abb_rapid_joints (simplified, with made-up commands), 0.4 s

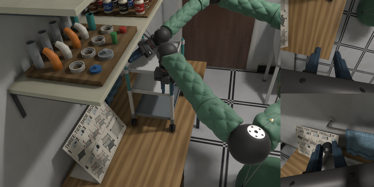R joints 100 26 -99 96 45 -40 -116, 947 114 485, 74 49 -46, 55 -83 0, 22. L joints 111 61 -99 115 -79 94 -37, 691 333 477, 1 1 -100, -100 -1 -2, 30. Torso joints 780. Base. Camera 446 1260 1298, 29 -70 -65, -95 -30 -10
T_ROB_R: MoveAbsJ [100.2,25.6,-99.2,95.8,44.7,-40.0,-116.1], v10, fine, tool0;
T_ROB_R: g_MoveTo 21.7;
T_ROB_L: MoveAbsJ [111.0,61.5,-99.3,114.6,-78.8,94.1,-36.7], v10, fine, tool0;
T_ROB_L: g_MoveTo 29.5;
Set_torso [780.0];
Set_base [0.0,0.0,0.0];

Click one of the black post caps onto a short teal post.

T_ROB_R: MoveAbsJ [100.0,24.1,-99.0,94.3,44.9,-39.4,-116.2], v50, fine, tool0;
T_ROB_R: g_MoveTo 0.0;
T_ROB_L: MoveAbsJ [111.1,61.4,-99.3,114.7,-78.8,94.1,-36.5], v10, fine, tool0;
